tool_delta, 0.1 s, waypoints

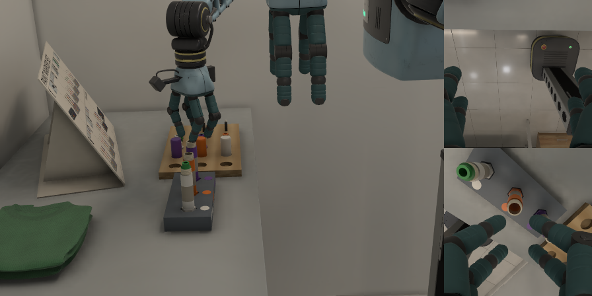R -72 398 1115, -1 100 0, -62 -1 78, 23, tips 19 -20 131, 19 19 131, -19 19 131, -19 -19 131. L 80 183 685, 0 100 0, 2 0 100, 112, tips 19 66 131, 19 -66 131, -19 -66 131, -19 66 131. Base. Camera 560, -2 37 93, 100 4 0

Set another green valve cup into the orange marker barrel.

R442566511501500500501t500500500i500500500m500500500r500501500 L500500500500500500500 B500500500
